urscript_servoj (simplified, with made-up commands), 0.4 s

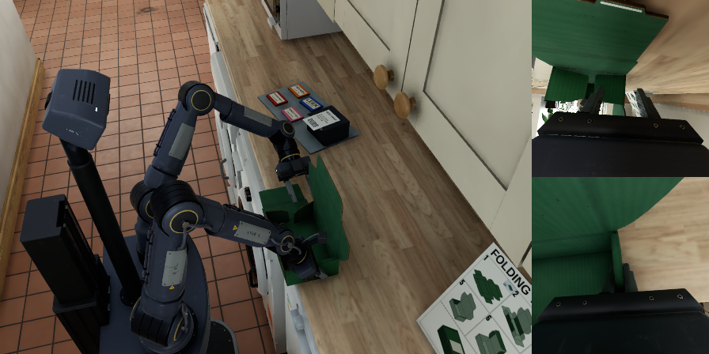R joints -56 33 -46 116 -21 14 35, 504 -111 25, 55 0 -84, 0 -100 -1, 10. L joints 18 36 4 88 41 66 61, 528 160 50, 12 -85 -52, 99 13 0, 56. Torso joints 472. Base. Camera 233 -860 1164, 12 71 -69, 98 -21 -5
right: servoj([-0.9830, 0.5736, -0.7953, 2.0215, -0.3661, 0.2398, 0.6083])
right: rq_move(232)
left: servoj([0.3113, 0.6221, 0.0687, 1.5408, 0.7123, 1.1464, 1.0649])
left: rq_move(125)
set_torso([0.472])
set_base([0.000, 0.000, 0.0000])

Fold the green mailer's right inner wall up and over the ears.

right: servoj([-1.0021, 0.5955, -0.8187, 2.0285, -0.3664, 0.2147, 0.6287])
right: rq_move(236)
left: servoj([-0.0110, 0.3886, -0.0375, 1.6260, 0.3079, 1.1278, 1.4383])
left: rq_move(88)
set_base([0.000, 0.000, 0.0002])
